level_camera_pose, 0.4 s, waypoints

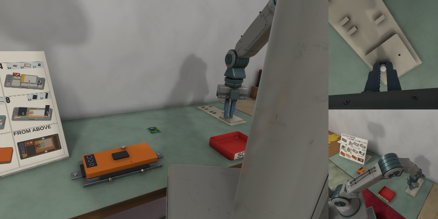R 281 296 788, 1 100 -1, 100 -1 -7, 10. Base. Camera 325, 2 34 94, 100 -5 0
R570574447501600499600499493010 B500500500

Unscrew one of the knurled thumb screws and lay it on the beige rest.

R570575447501600499600499493006
